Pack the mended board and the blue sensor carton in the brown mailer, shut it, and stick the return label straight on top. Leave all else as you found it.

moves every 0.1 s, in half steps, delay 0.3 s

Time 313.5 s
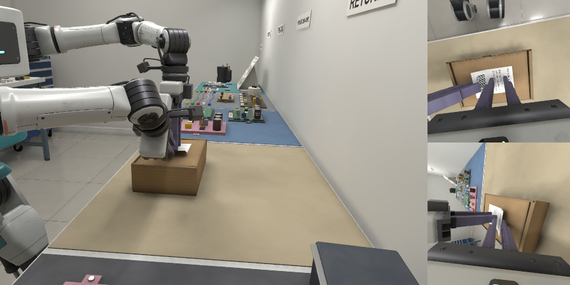C517 R474562435507557582496582443013e407522339 L475566449500600498508502600027e434491513

R497476468 L502506502508500501500
R496472461500500500514e492480475 L500504502
R499460454e489472471 L500490498
R497448445500500500529 L499478490
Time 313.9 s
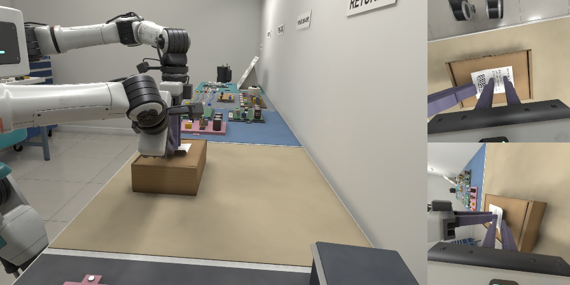C517 R474560432507557582496582443013e406521337 L475566449500600501508499600027e435491511

R494442441 L497476468e503484472
R496442441500498500508 L495490449e506490456
R497452453 L497506451e506500458
R497468470500500502500 L499516468
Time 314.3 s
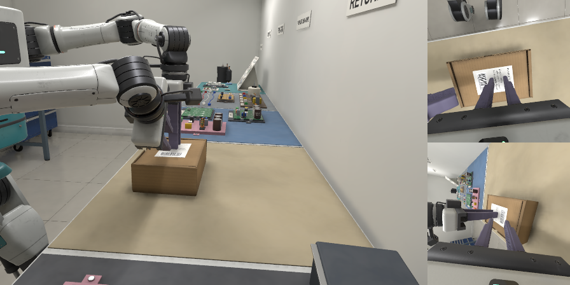C517 R474551422507557582496582443042e403516330 L475564448500600502508498600027e435489509

R499482486 L499520486
L498520496
L500514500
L500504500
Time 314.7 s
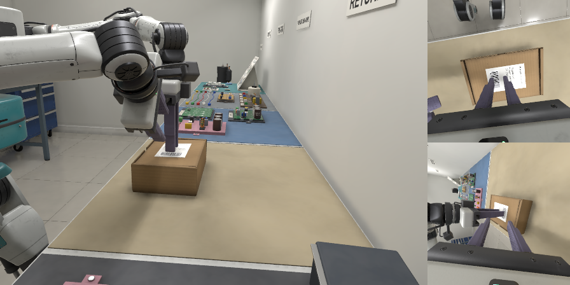C517 R473541412506557582496582443050e400511326 L475564438500600503508497600027e436489501

L500492500
L498472500500500502508
L492442499
L482424502500500500519
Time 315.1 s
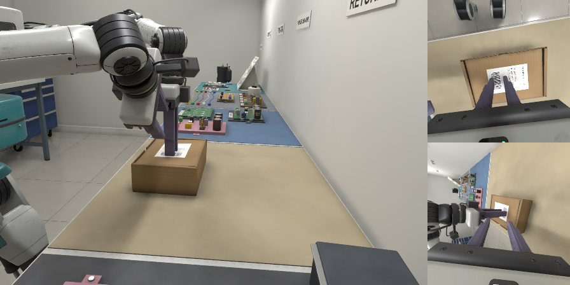C517 R473540411506557582496582443050e400511326 L475566438500600502508498600026e436490501

L474420503
L470426503500500500504
L476442502
L484462500
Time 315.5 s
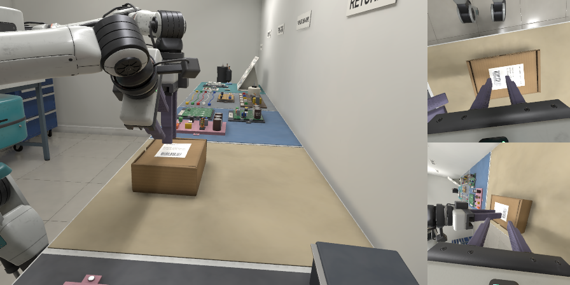C517 R473540411506557582496582443050e400511326 L473555438500600502508498600046e435485502

L492482501
hold
hold
hold
